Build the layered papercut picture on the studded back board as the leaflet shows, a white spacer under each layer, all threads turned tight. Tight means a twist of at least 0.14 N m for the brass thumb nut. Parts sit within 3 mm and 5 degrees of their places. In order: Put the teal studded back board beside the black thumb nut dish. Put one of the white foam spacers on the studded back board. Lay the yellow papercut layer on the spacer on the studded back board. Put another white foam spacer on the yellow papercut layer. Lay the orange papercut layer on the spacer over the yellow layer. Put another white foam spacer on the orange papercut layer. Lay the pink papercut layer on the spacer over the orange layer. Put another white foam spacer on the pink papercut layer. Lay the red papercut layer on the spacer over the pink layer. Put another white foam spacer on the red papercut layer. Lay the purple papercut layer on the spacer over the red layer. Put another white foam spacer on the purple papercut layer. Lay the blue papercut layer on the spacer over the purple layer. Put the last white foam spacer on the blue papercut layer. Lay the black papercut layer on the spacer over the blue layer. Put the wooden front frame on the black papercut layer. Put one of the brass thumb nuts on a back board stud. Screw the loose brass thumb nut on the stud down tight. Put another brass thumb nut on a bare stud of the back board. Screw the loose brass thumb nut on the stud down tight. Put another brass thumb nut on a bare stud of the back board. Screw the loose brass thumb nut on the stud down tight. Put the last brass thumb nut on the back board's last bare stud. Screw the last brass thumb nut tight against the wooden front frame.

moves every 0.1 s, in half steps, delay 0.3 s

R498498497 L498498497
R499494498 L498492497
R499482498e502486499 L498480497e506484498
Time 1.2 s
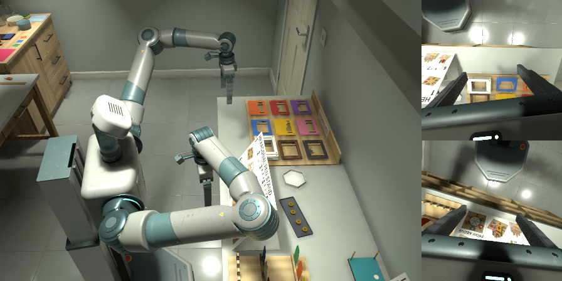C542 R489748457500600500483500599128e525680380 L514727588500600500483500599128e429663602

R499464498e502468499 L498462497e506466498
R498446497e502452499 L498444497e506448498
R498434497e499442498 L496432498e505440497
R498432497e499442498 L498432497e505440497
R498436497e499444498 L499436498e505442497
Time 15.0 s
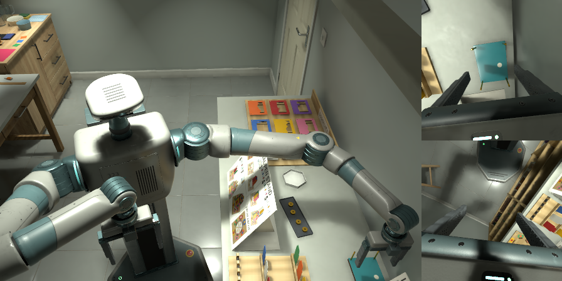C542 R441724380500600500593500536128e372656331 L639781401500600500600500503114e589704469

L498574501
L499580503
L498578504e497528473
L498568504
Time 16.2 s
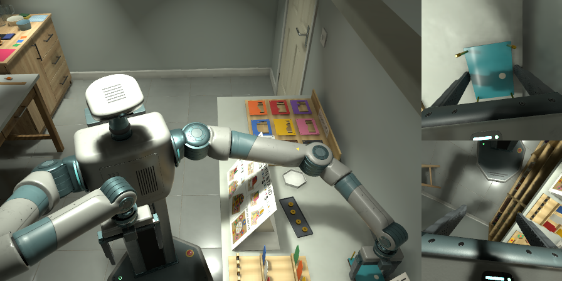C542 R441724380500600500593500536128e372656331 L640804401500600500600500503114e588712464

L498496501500500500500
L497494499500500500495
L497480499
L496466501
L497454502
L497454502
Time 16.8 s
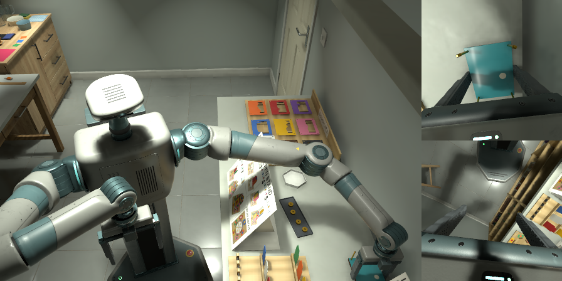C542 R441724380500600500593500536128e372656331 L640804401500600500600500502104e588712464

L497464502
hold
hold
hold
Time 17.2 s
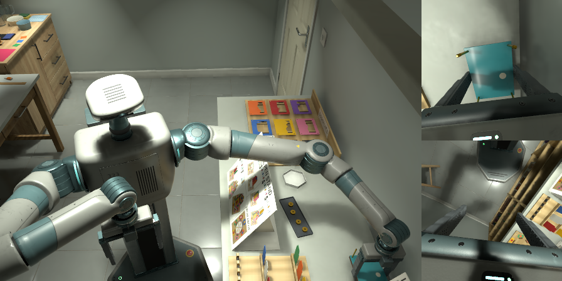C542 R441724380500600500593500536128e372656331 L639798401500600500600500502104e588709466

hold
L490494521
L485494546
L476496583
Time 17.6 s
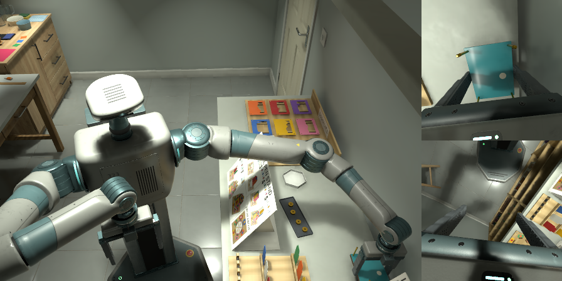C542 R442724380500600500593500536128e372656331 L640797401500600500600500502104e588709466

L469496609
L464496627
L459494634
L457494636
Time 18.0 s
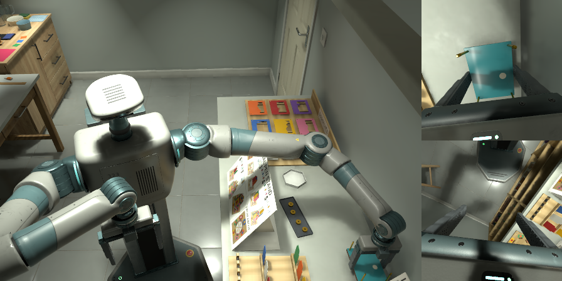C542 R442724380500600500593500536128e372656331 L637797411501600500600499502104e589707479

L457496636
L459496637
L459496637
L460496639e461456605
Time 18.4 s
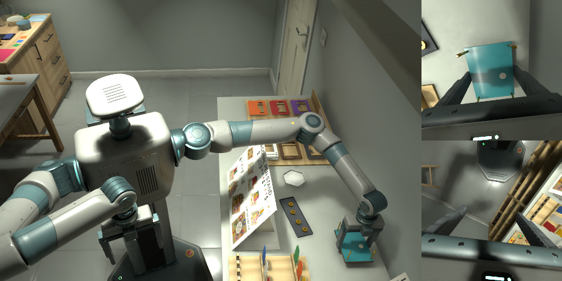C542 R441724380500600500593500536128e372656331 L630797433501600500600499502104e586701501

L459496637e457462598
L459496637
L459496637
L459496637
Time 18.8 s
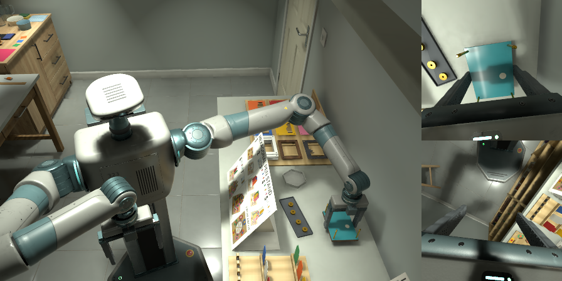C542 R441724380500600500593500536128e372656331 L624797456501600500600499502104e579693519

L461498631
L466510606
L476522573
L486530540e496508508
